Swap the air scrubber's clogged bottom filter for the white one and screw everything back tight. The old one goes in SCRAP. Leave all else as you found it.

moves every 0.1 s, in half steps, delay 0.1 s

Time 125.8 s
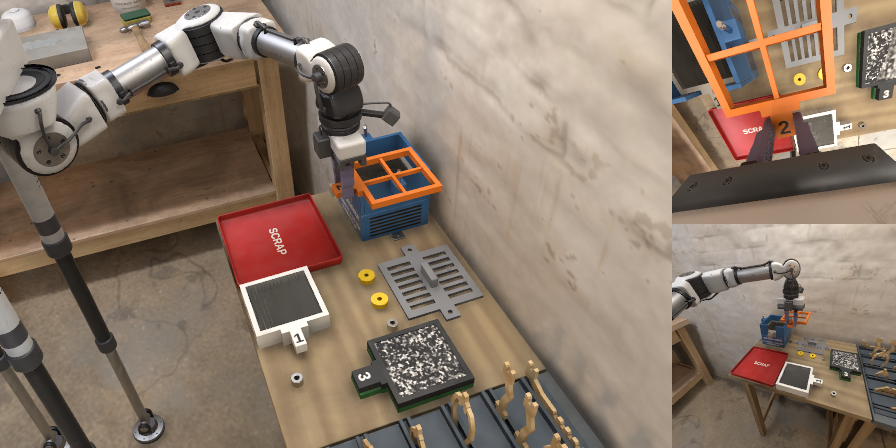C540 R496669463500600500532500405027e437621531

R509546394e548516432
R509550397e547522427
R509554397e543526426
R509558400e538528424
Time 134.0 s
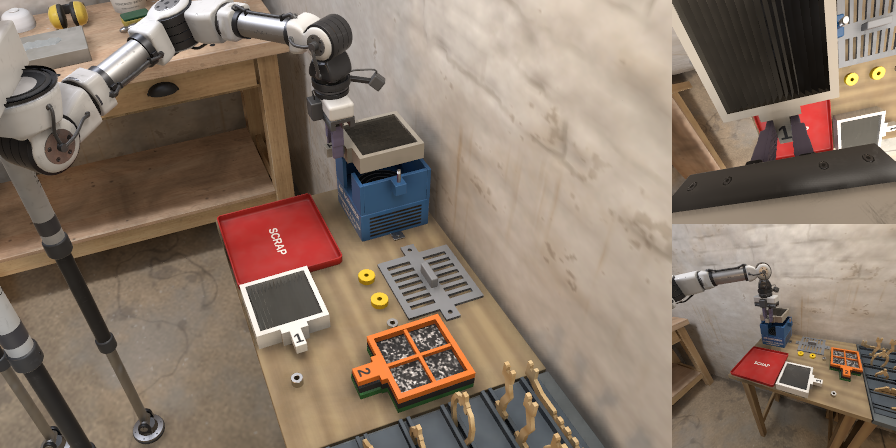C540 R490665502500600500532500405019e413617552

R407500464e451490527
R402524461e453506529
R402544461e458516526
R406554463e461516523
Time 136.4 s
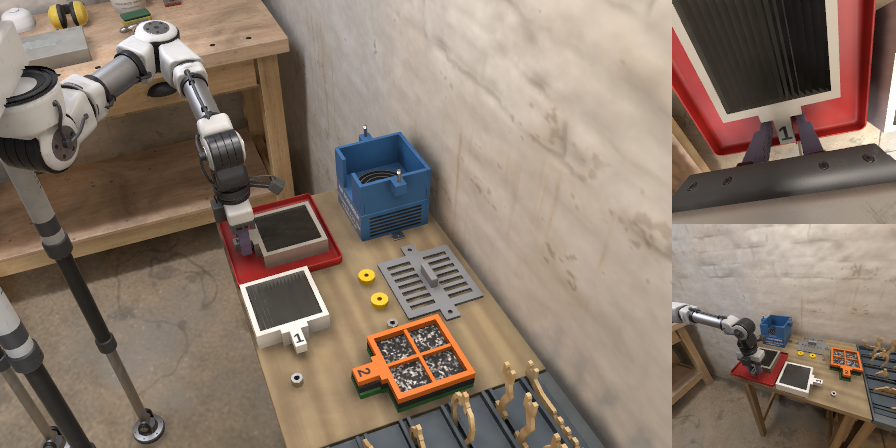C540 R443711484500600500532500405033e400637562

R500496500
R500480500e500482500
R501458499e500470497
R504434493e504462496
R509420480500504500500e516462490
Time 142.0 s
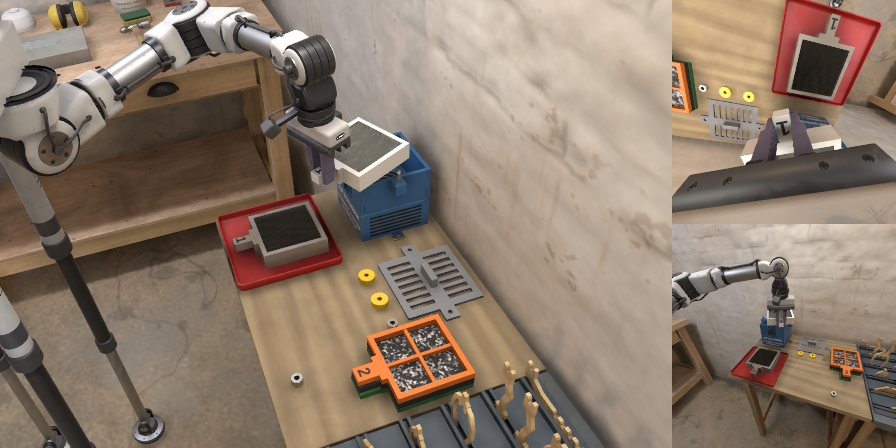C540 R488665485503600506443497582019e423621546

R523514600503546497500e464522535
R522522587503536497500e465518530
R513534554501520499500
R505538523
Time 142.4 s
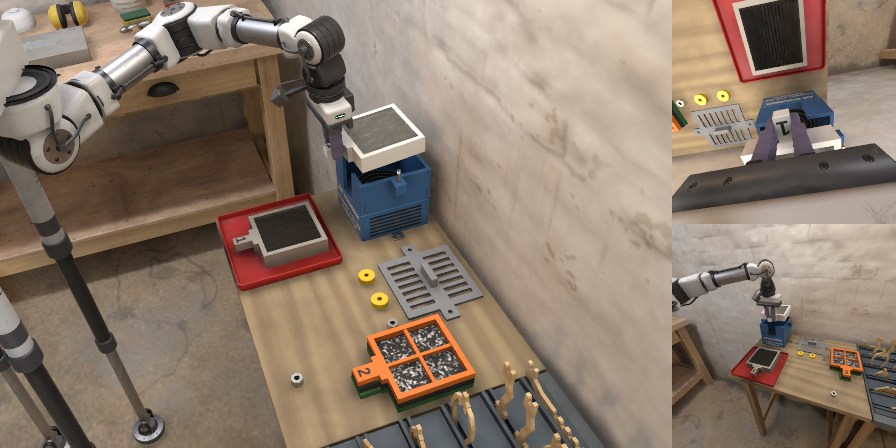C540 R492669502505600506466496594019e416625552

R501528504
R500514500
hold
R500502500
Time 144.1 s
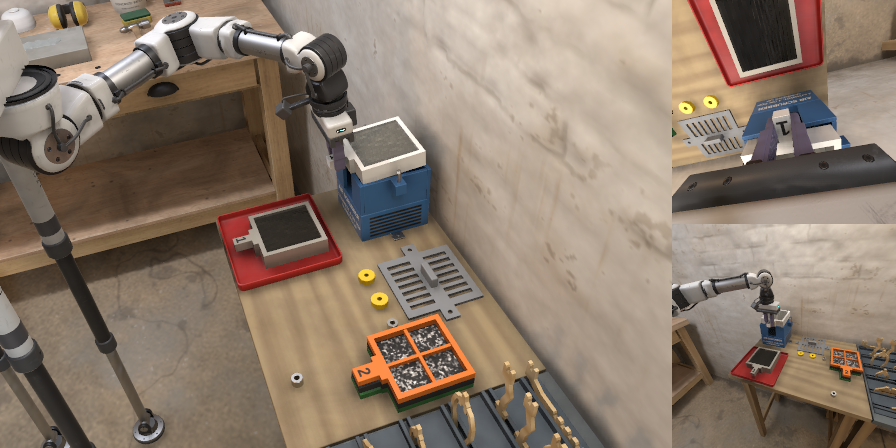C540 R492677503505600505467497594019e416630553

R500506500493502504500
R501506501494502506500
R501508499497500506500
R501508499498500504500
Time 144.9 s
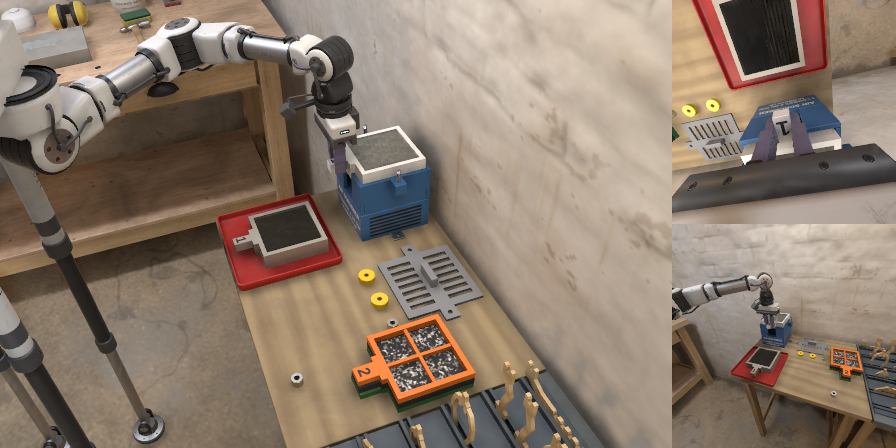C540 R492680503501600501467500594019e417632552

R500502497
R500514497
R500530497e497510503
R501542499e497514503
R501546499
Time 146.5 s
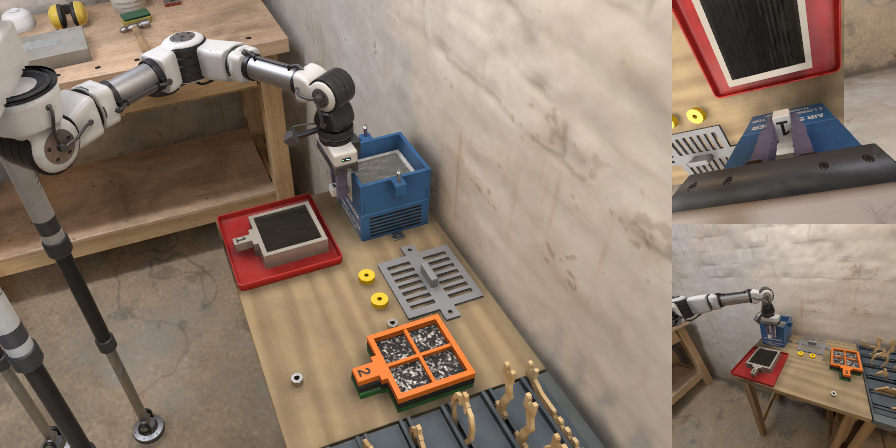C540 R492695503500600501467500594019e417639553

hold
hold
R501494501
R501476501
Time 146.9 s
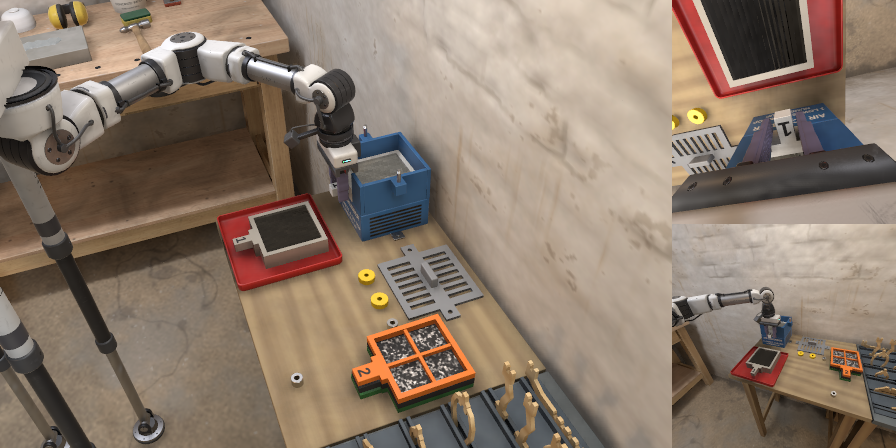C540 R492695502500600501467500594033e417639553

R500456500e501472499
R500430492e504462496
R502416479500496500500e512454489
R504432449500470500500e527462477
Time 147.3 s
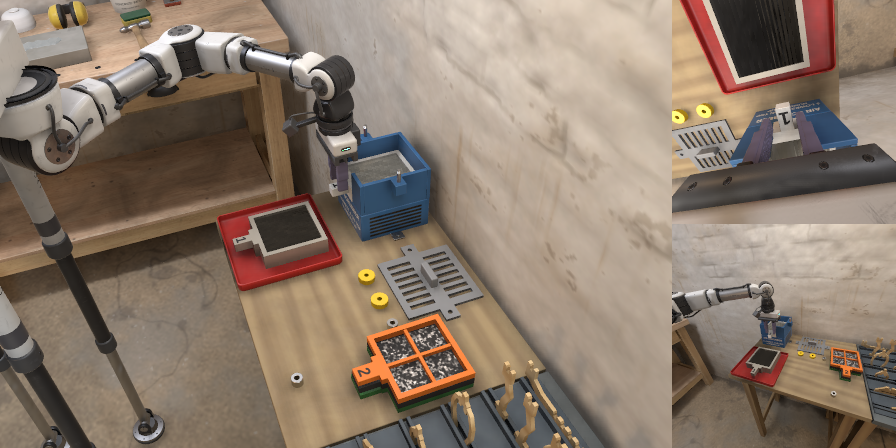C540 R493681501501600500466500594033e418632552

R507464421500438500511e542474466
R509496403499418501500e548484457
R509516397499408501500e552492453
R509524397500402500500e554498446
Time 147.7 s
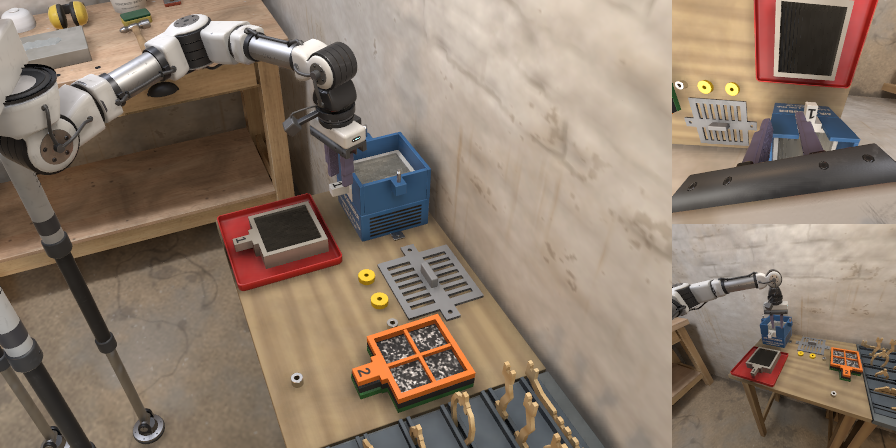C540 R494678482500600500422500563044e428628543

R509524397500400500500e551502446
R508526398500400500500e551504440
R509524397500402500500e548502437
R509526397500402500500e548500429
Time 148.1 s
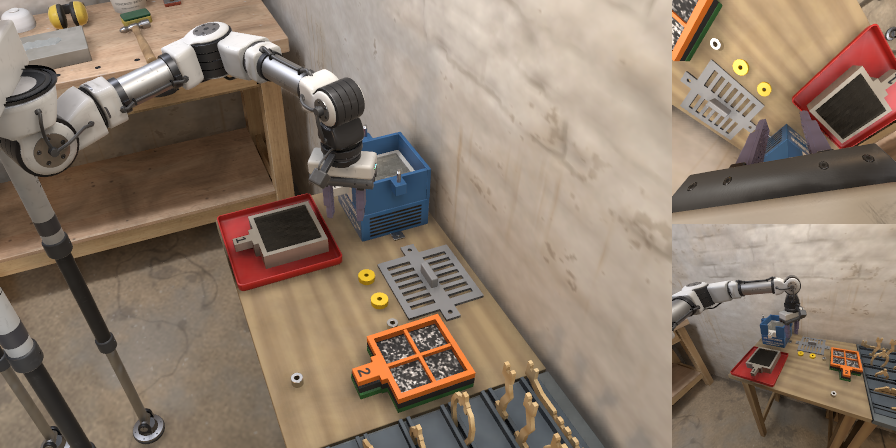C540 R496683463500600501400500505044e439628530

R509524397499400499500e546500426
R509524397499400499500e543504423
R509524397500402500500e540508417
R508526398500402500500e536510416
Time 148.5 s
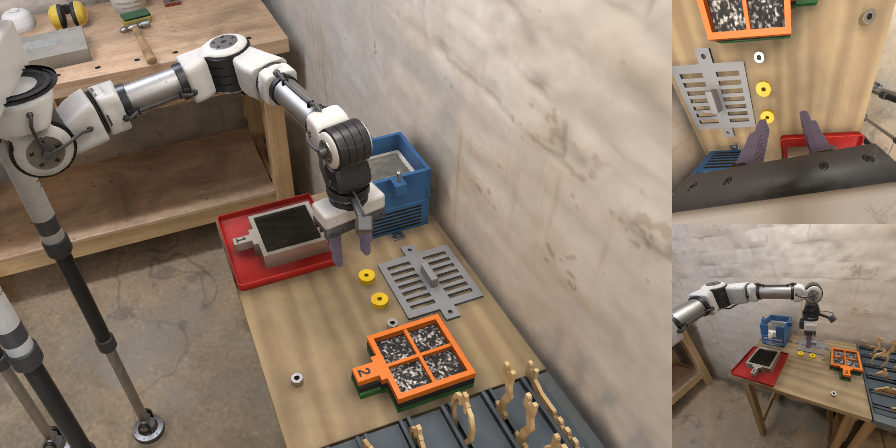C540 R498688441500600500422500437044e448629513

R508526398499402499500e532510414
R509524397499402499500e527512410
R508526398500402500500e522512407
R509528400500404500500e516510404
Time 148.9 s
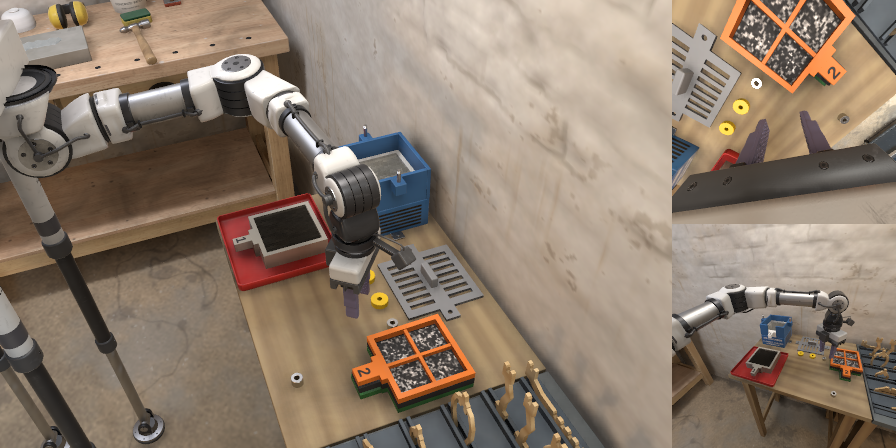C540 R500693419500600500482500402044e454631494

R508530407499412499500
R506530431499446499500
R504528458500480500500
R503520483
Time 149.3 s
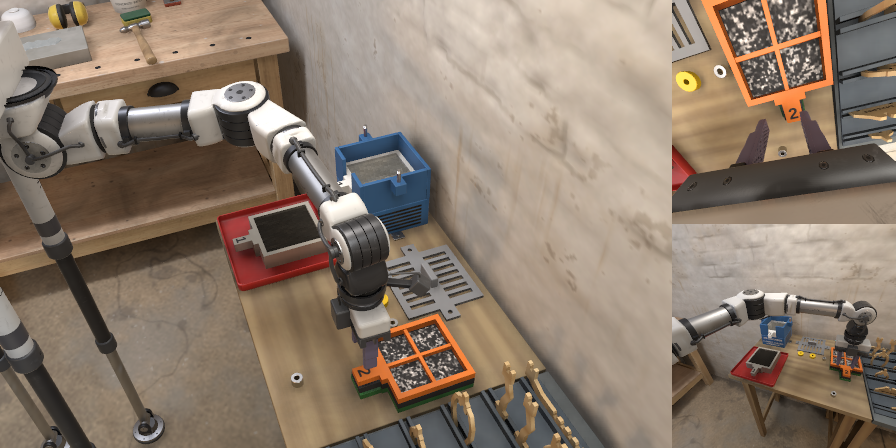C540 R501700402500600500532500405044e456635479

R500512494
hold
R500502500
hold
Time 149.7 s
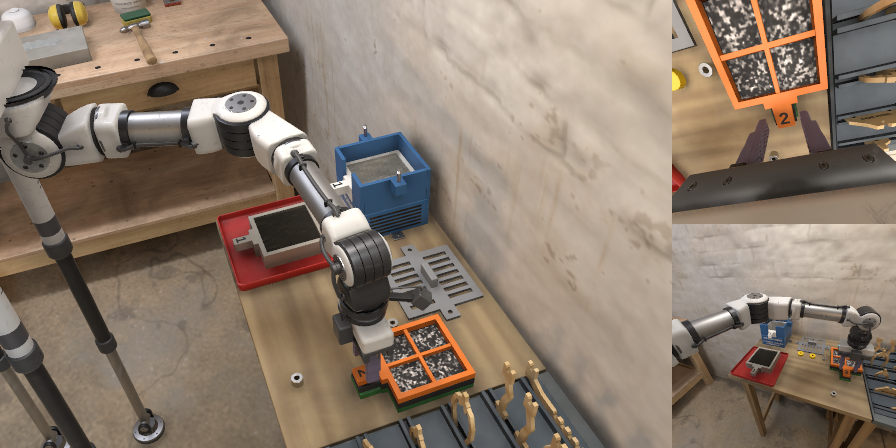C540 R501702400500600500532500405044e456636478

hold
hold
R500520500
R499538499
R499534499
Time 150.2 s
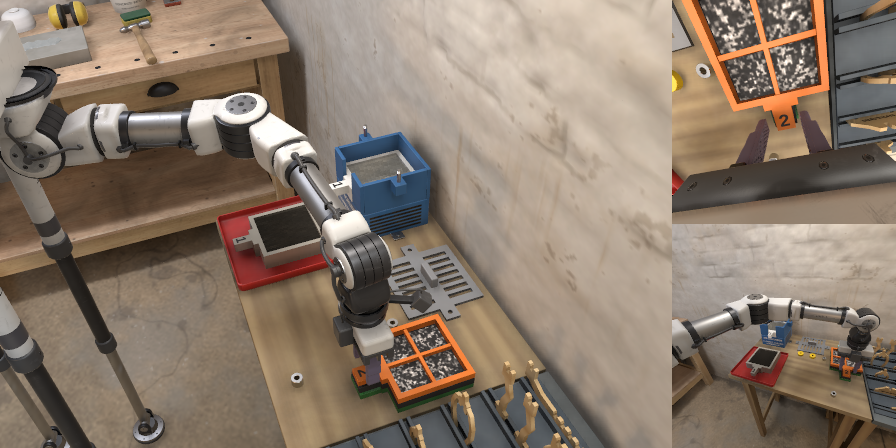C540 R501707400500600500532500405044e456638478

R500516500
hold
hold
R500500500500500500472
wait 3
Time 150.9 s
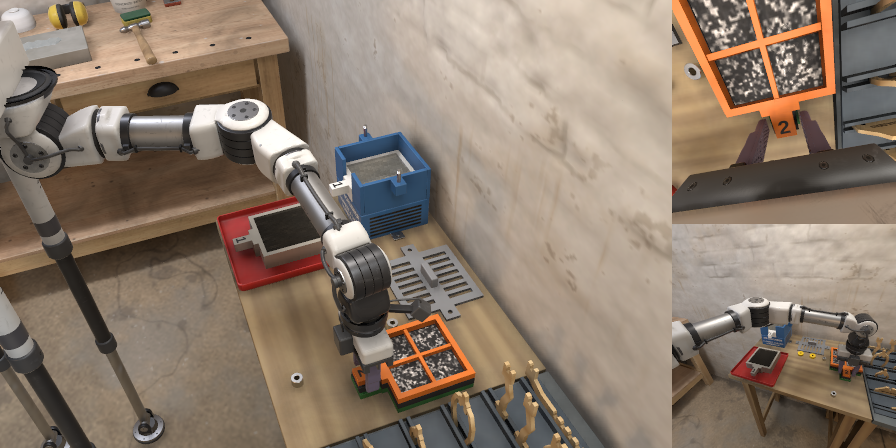C540 R501708400500600500532500405044e456640478

hold
hold
hold
hold
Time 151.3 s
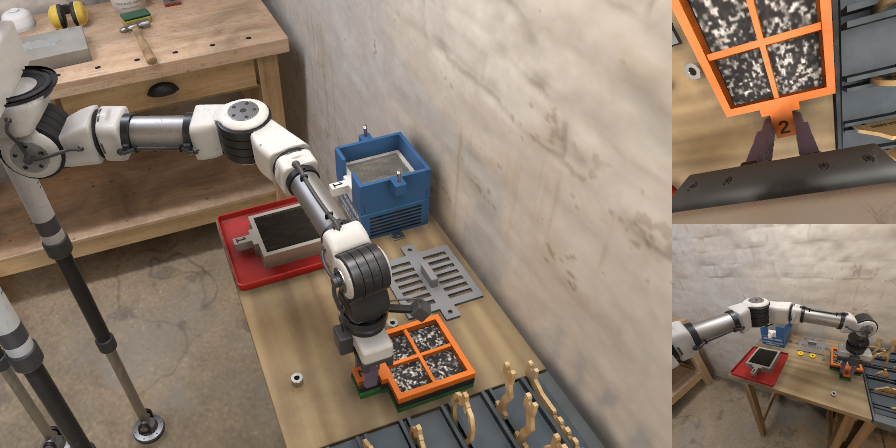C540 R501708400500600500532500405027e456640478

R500496500
R500480503e500482503
R498460513
R498444538500500497500
R494440566
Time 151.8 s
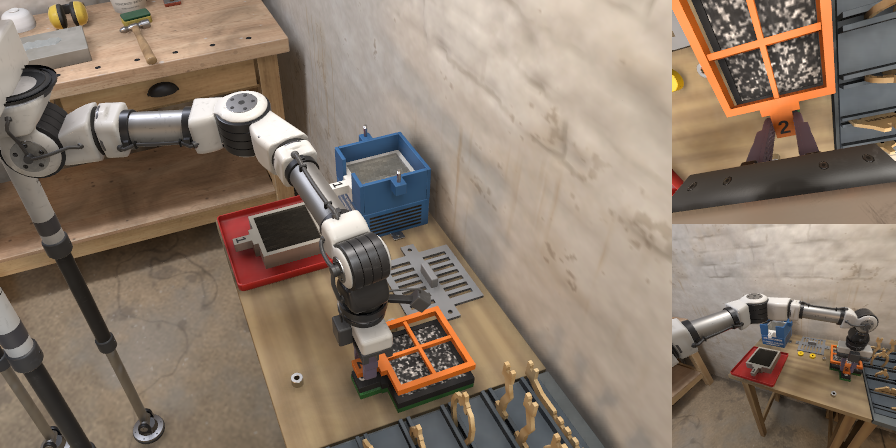C540 R501701404501600500532500405027e455635482

R492440585501500499500e490462582
R492446593e484462585
R494448595503500500500e481464579
R492448593503500500500e476466579
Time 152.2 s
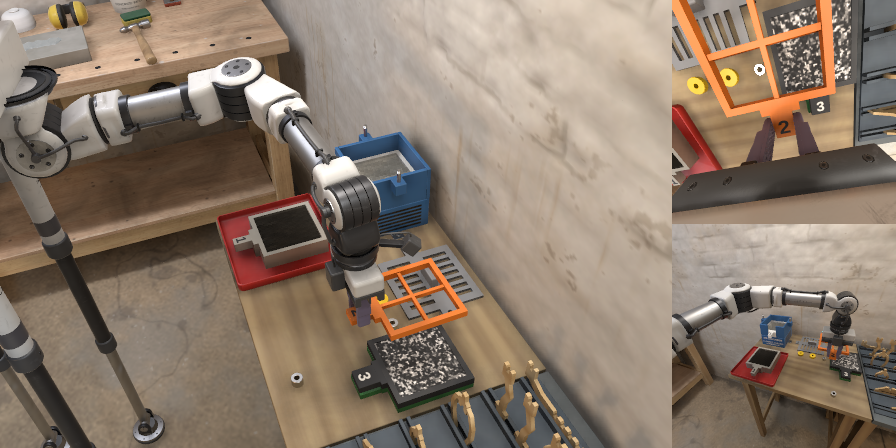C540 R499689423501600501532500405027e452627500

R492448593e471468577
R494448595501500499500e467470576
R494450595503500497500e463472574
R492450596e460470568
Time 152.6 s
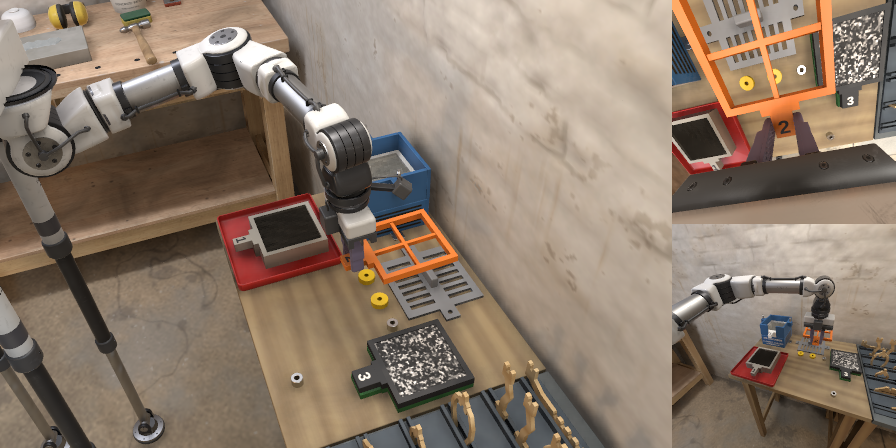C540 R498678443503600502532501405027e445621517

R492454596503500500500
R492460599503498500500
R492470602e450486567
R492480604503500497500e448486564
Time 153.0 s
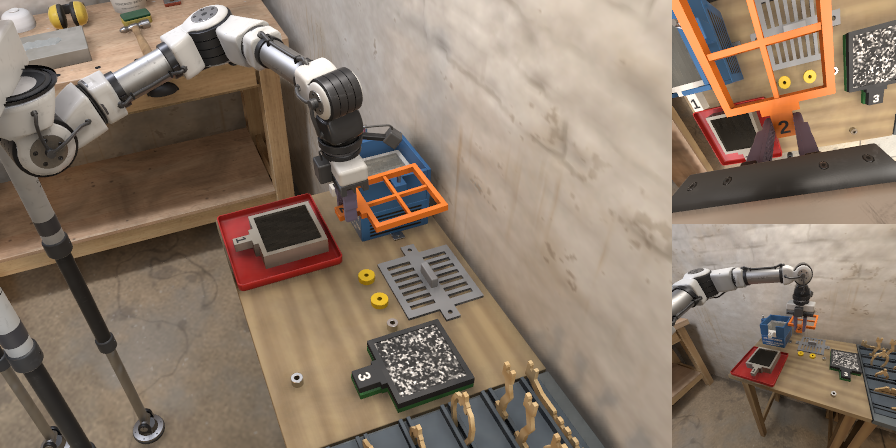C540 R496669466504600504533502405027e436617531

R491488606e446494562
R491494606e445498558
R492500607503500500500
R491504606504500499500
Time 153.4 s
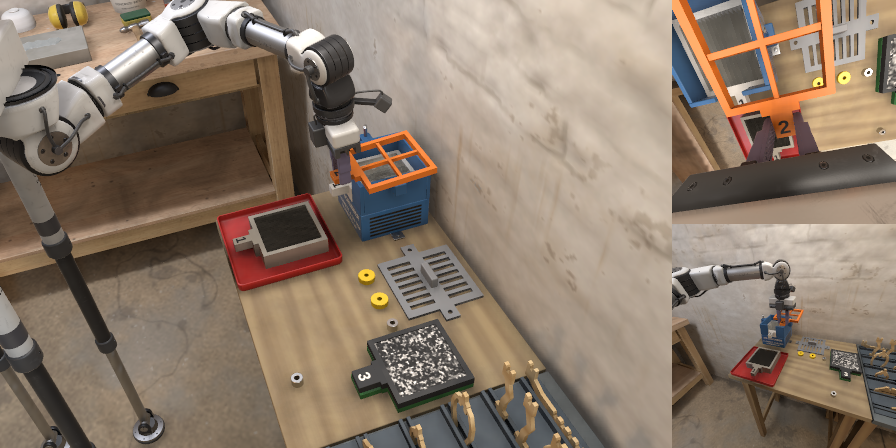C540 R494668486505600505532503405027e424616543

R491514597
R494526583e460516536
R497536549e473512523
R500540520
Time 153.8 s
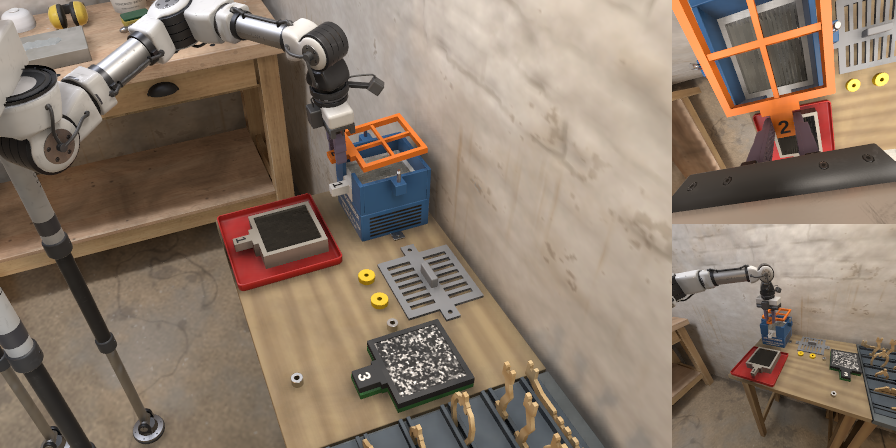C540 R493673503505600506532504405027e415619551

R500530503
R500514500
R500504500
hold
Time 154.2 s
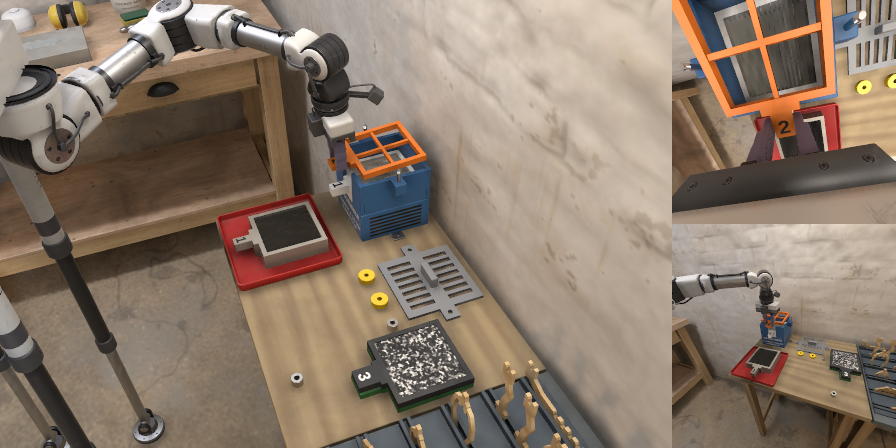C540 R493677504505600506532504405027e415621552

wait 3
R499502499
R499508499
R499510499
R501508499
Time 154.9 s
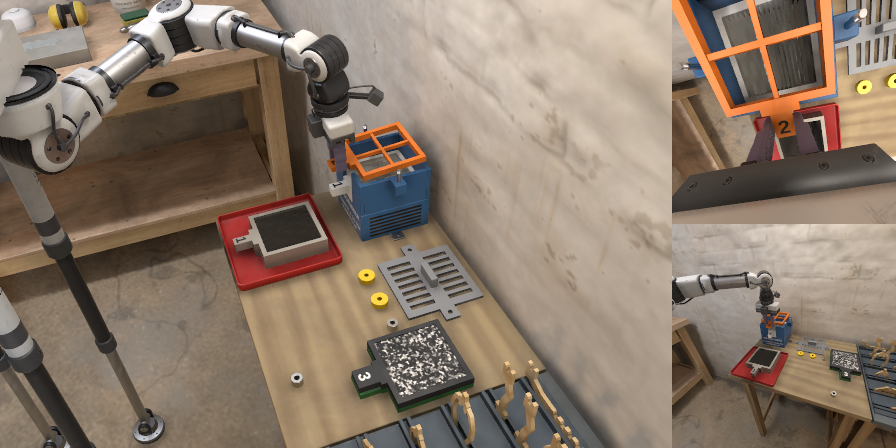C540 R493678503505600506532504405027e415622552

R501506499
R497504497
R496504496500500497500
R497504497497500497500
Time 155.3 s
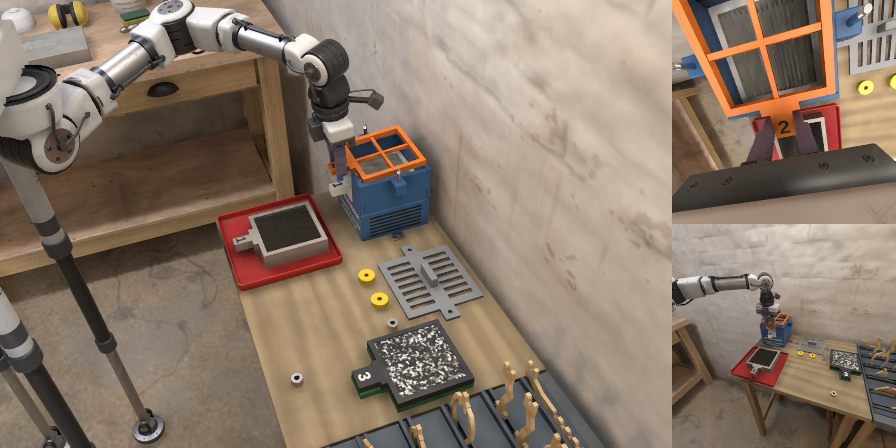C540 R492680503506600506532504406027e415623552

R500506500494500500500
R499506501493502504500
R500506500494502506500
R500504500494500506500
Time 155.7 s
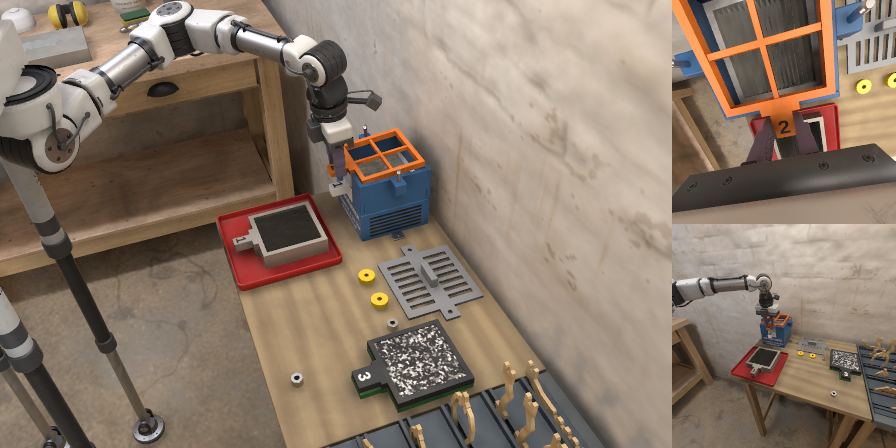C540 R492681503504600502532501405027e415625553

R500506500497500506500
R500508500
R500510500
R500510500
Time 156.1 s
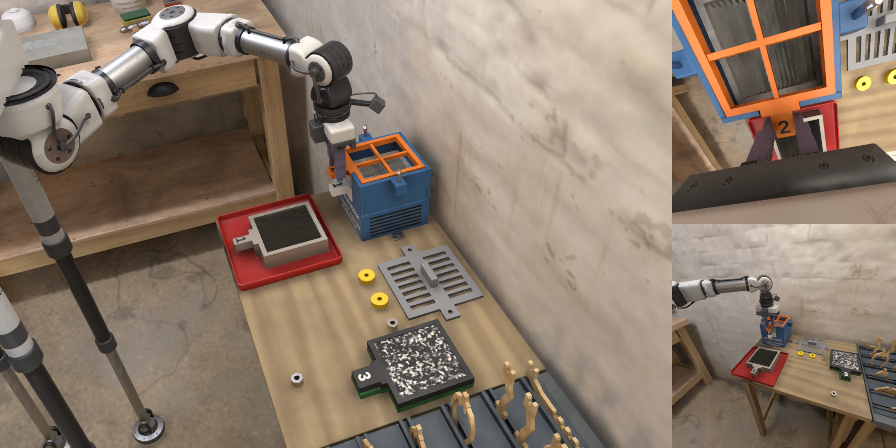C540 R492682503501600501532500405027e416626553

R500510500
R500510500
R500510500
R500510500
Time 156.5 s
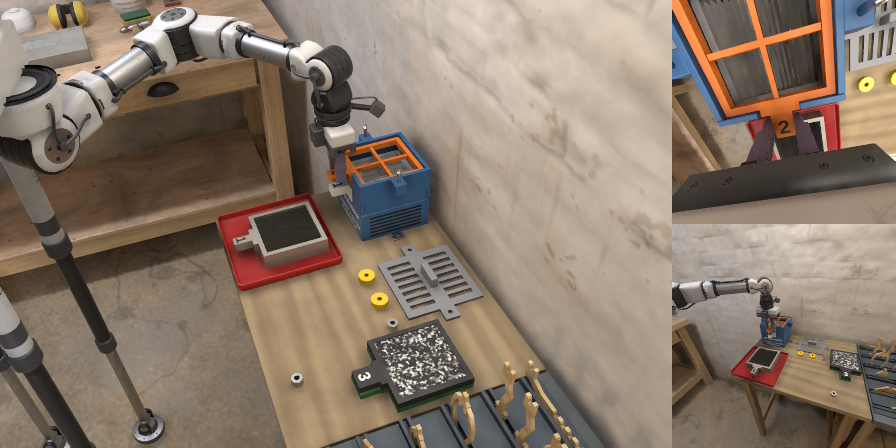C540 R492684503501600501532500405027e416627553

R500510500
R500510500
R500510500
R500510500e500500500
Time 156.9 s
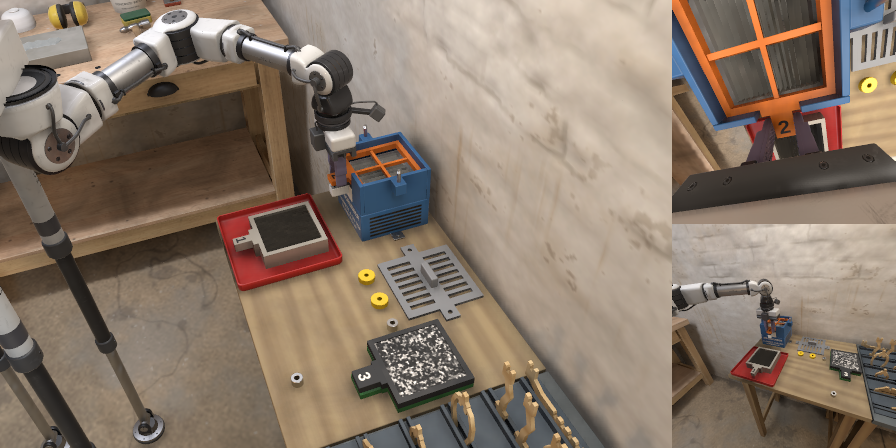C540 R492687503501600500532500405027e416629553

R500510500e501498499
R500510500
R500510500
R500506500499500501500
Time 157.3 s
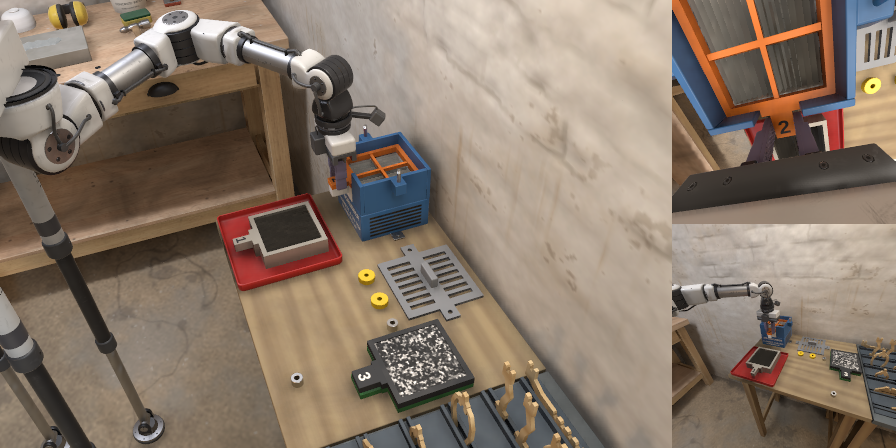C540 R492689503501600501532500405027e416629553

hold
hold
R500500500500500500500
hold
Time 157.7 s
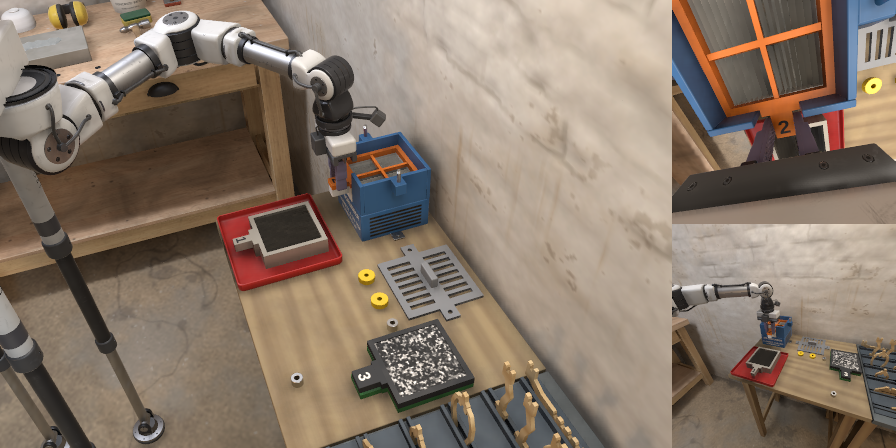C540 R492689503501600501532500405027e416629553

hold
hold
hold
R500502500500500500514
hold
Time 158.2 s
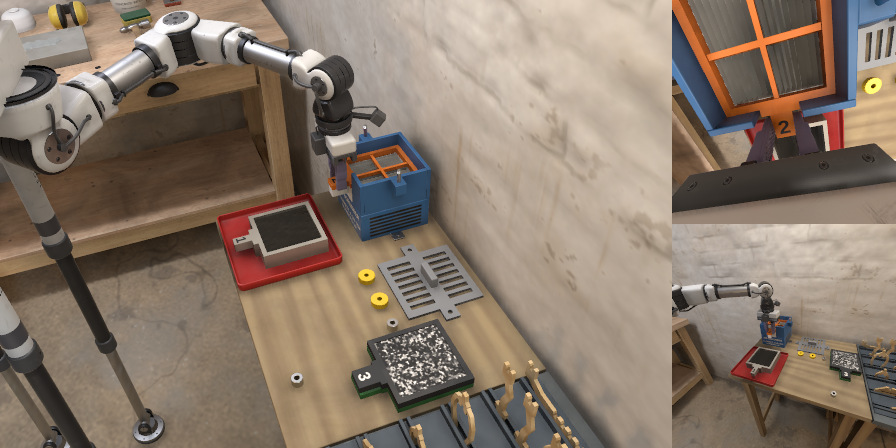C540 R492689503500600501532500405027e416629553

hold
hold
hold
hold
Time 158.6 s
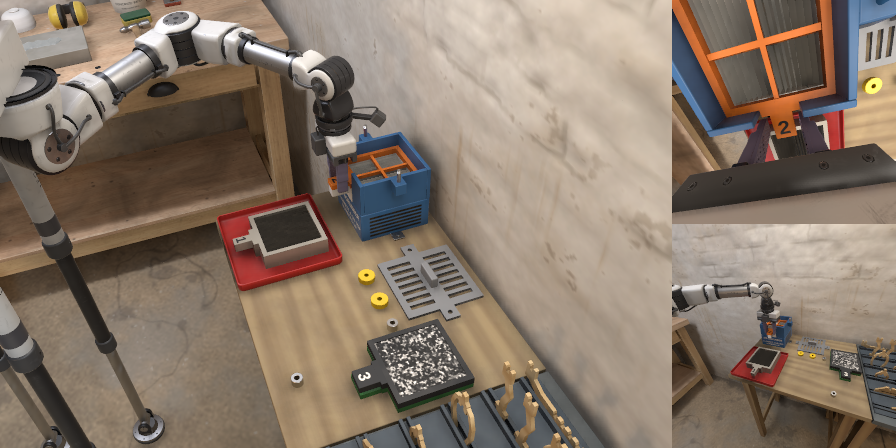C540 R492689503500600501532500405041e416629553

R500488500
R500472500
R502466484
R504474455
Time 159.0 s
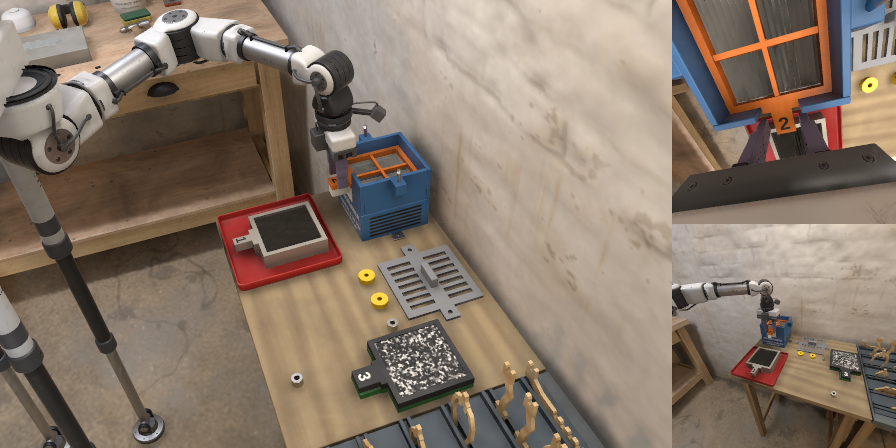C540 R492684501501600501532500405041e416627552

R507490424500500500511e536488471
R511506404e548492460
R509514394e556502452
R510520391e558512448
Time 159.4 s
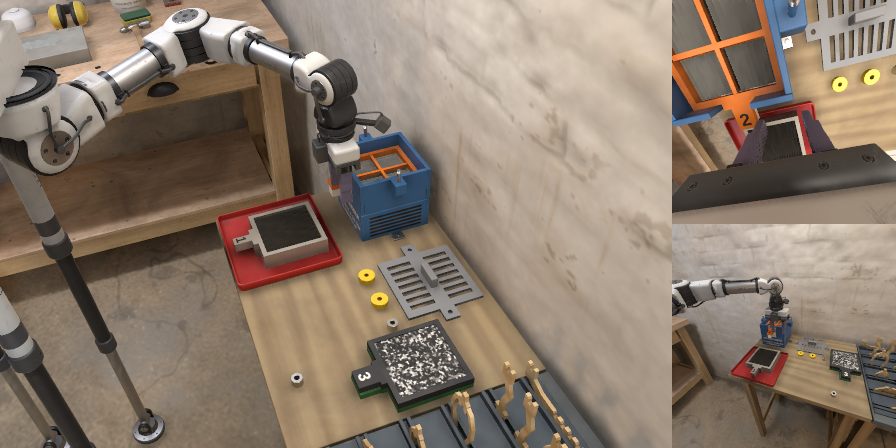C540 R494684483501600501532500405052e426626544

R510520391e556512443
R510522391e557508435
R510522391e554508432
R510522391e551514429
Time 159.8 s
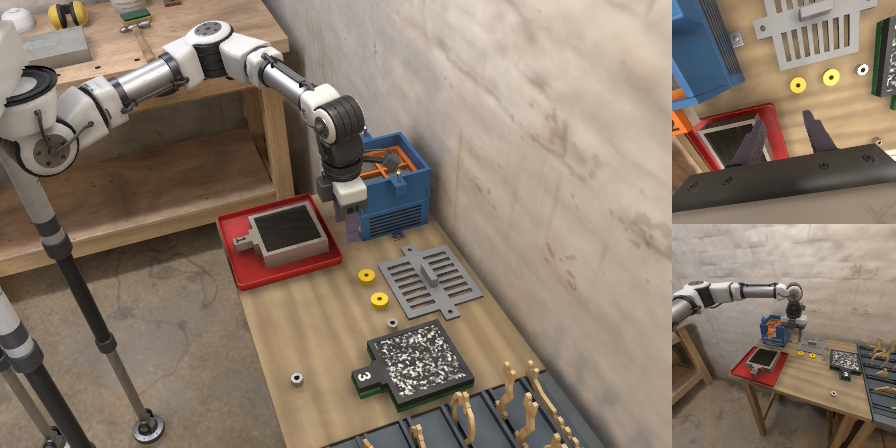C540 R496689457501600501532501405052e439628530

R510522391e550514422
R510522391e546510418
R511522393e540514417
R511522393e536514413
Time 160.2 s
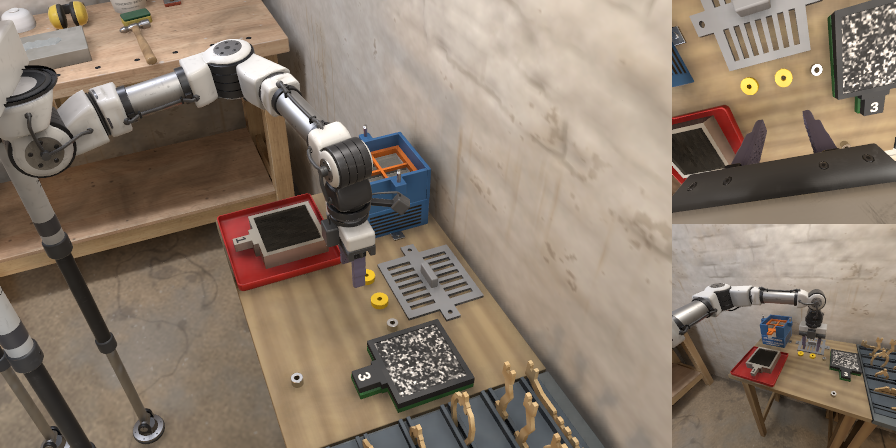C540 R498694437501600501532501405052e449631513

R510522391e532518409
R510522391e526518406
R508524393e521516403
R509526397e516518399
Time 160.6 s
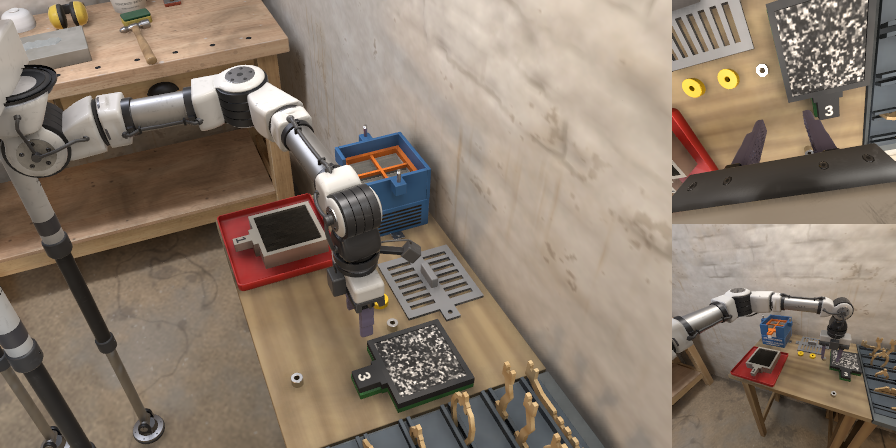C540 R500699411500600501532500405052e454634492

R509526414e509516414
R506528442
R502526470
R500516489
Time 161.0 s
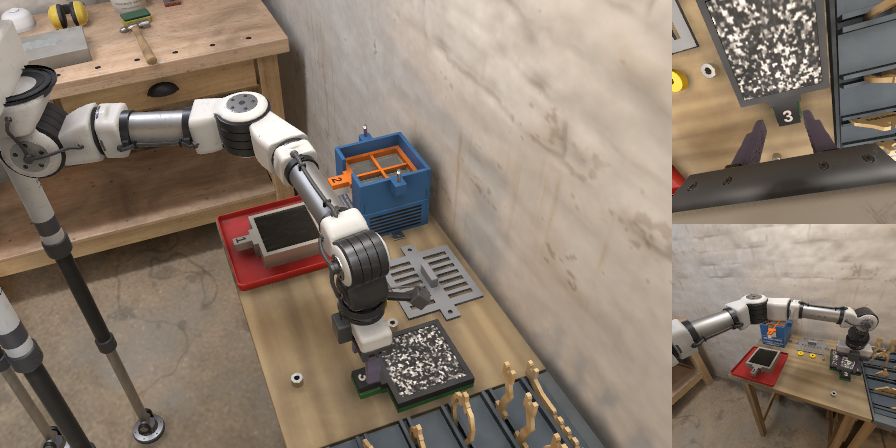C540 R501704400501600501532500405052e456638478

R501508499
hold
hold
R500500500
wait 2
